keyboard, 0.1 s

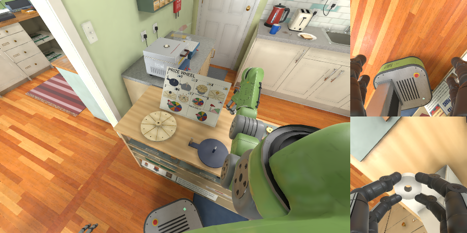R 372 638 544, 0 100 0, -91 0 -42, 19, tips 20 -18 145, 18 18 145, -18 17 145, -18 -19 146. L -434 930 -100, 0 100 0, -4 0 100, 126, tips 18 74 147, 18 -74 147, -18 -74 147, -18 74 147. Base. Head -20 52. Camera 1611, 1 79 61, 100 -1 0

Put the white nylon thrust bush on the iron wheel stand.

R> x15 B 1 1 0.0
